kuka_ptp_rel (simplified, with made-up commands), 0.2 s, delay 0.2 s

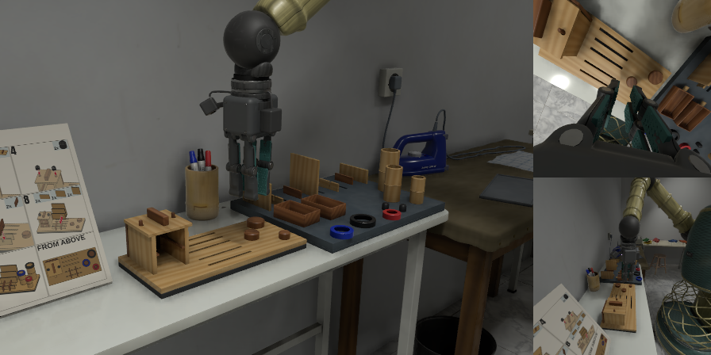R joints 130 1 53 105 -51 -52 66, 606 173 122, 0 0 -100, 17 -99 0, 21. Torso joints 411. Camera 21 766 377, 65 -71 -28, -73 -68 2

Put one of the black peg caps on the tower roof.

PTP_REL {A1 0.67, A2 3.77, A3 -1.53, A4 4.81, A5 -3.17, A6 0.79, A7 -3.10}
